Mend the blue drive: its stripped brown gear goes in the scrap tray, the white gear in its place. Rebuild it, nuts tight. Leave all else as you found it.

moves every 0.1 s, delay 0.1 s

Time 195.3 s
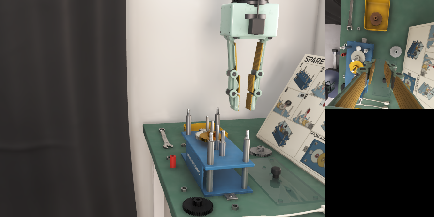C514 R558554472498600498598502518029e498419392

R535549523
R524542516
R513531509
R505518504
hold
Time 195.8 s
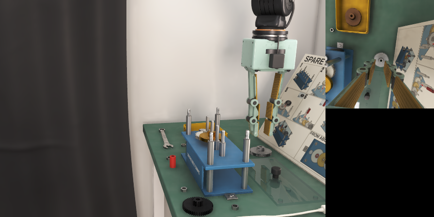C514 R571574481498600498598502518029e506440398

hold
hold
R500509501
R500518501
R500522501
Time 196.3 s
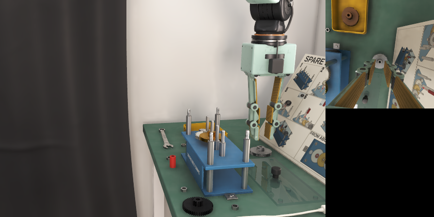C514 R571577481500600500598500518029e506441398

R501517500
R501510500
R500506500
hold
hold
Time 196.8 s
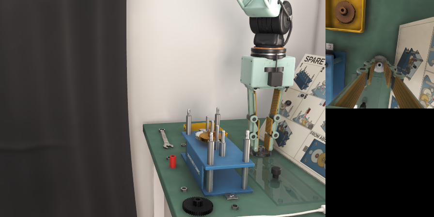C514 R571584481500600500598500518029e507444399

hold
R500500500500500500471
hold
hold
hold
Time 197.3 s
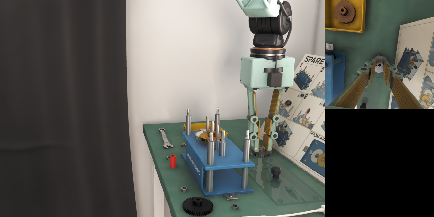C514 R571584481500600500598500518018e507444399

hold
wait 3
R500492499
R498482498
R492467492
R484457485
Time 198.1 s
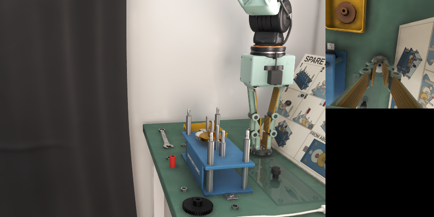C514 R571579481500600500598500518018e505438397

R475453476
R468454469
R464456465
R462454462
R460457461
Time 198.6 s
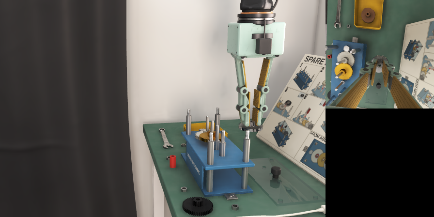C514 R556557466502600502598498518018e493404384

R458462459
R460476461
R465494465
R475510475
R485518485
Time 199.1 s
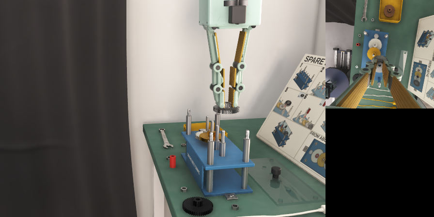C514 R537545447502600502598498518018e482384372

R493515493
hold
R500501500
hold
hold
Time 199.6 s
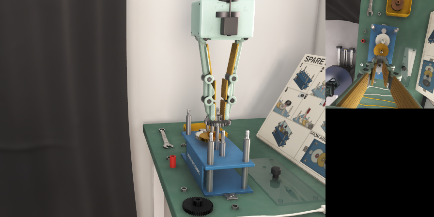C514 R534550444500600500598500518018e482386374

R500500500
R500502500
R500505500
R500506500
R500505500
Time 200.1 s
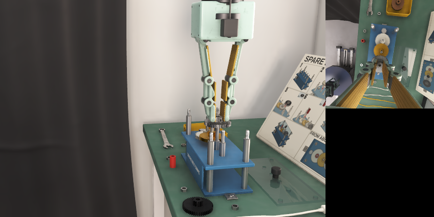C514 R534551444500600500598500518018e483387374

R500505500
R500505500
R500505500
R500505500
R500505500
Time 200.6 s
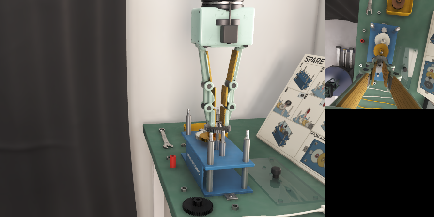C514 R534554444500600500598500518018e484388375

R500505500
R500505500
R500505500
R500505500
R500505500
